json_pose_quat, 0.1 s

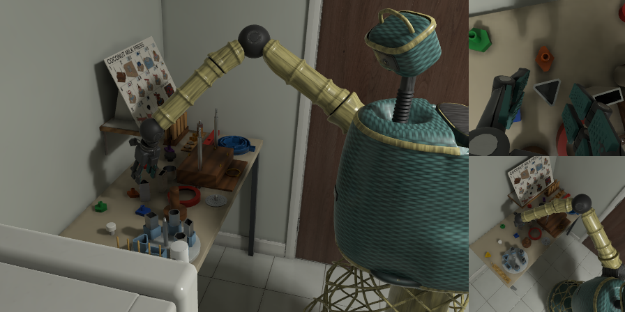R 900 -251 126, 26 -23 -94, -66 -75 0, 56. Camera 426 1236 1005, 7 -88 -46, -100 -9 2
{"arm": {"position": [0.900, -0.251, 0.126], "rotation": [0.063, 0.922, -0.346, 0.163], "gripper": 0.056}}

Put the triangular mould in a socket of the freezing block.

{"arm": {"position": [0.902, -0.253, 0.105], "rotation": [0.063, 0.921, -0.349, 0.163]}}
